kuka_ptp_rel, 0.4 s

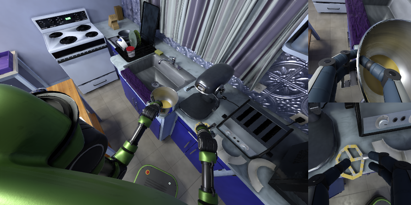R joints -14 -17 118 -2 -44 125, 515 -198 1039, 56 -43 -70, -61 -79 -1, 33, tips 0 -26 146, 12 24 147, -12 24 147. L joints -7 -9 112 -3 -41 127, 571 246 1053, 55 50 -67, 71 -70 7, 0, tips 0 6 144, 12 -8 147, -12 -8 147. Torso joints 791. Base. Head 23 55. Camera 99 29 1786, 53 23 -82, 39 -92 0

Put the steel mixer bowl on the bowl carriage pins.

R: PTP_REL {A1 -1.84, A2 4.84, A3 -0.51, A4 15.37, A5 -3.82, A6 -16.97}
R: GRIP(33.6)
L: PTP_REL {A1 5.49, A2 0.54, A3 -0.38, A4 16.26, A5 -2.19, A6 -17.83}
L: SET_thumb({thumb_x 0.0, thumb_y -1.1, thumb_z -1.9})
L: SET_index({index_x 0.0, index_y 2.6, index_z -2.3})
L: SET_middle({middle_x 0.0, middle_y 2.6, middle_z -2.3})
